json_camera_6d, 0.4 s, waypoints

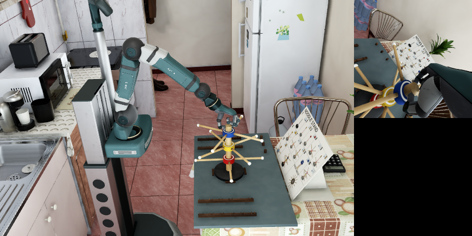R 246 52 1711, 10 93 34, 99 -12 3, 14, tips 16 26 105, 18 67 107, 6 45 63. Base. Camera 1192, -8 -87 -50
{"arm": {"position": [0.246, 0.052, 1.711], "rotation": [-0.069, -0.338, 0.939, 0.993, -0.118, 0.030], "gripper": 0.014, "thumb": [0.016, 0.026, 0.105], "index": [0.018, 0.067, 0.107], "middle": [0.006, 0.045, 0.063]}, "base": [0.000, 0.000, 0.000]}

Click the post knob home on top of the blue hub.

{"arm": {"position": [0.247, 0.063, 1.716], "rotation": [-0.073, -0.340, 0.938, 0.993, -0.108, 0.039], "gripper": 0.000, "thumb": [0.020, 0.049, 0.096], "index": [0.022, 0.042, 0.094], "middle": [0.006, 0.045, 0.064]}, "base": [0.000, 0.000, 0.000]}
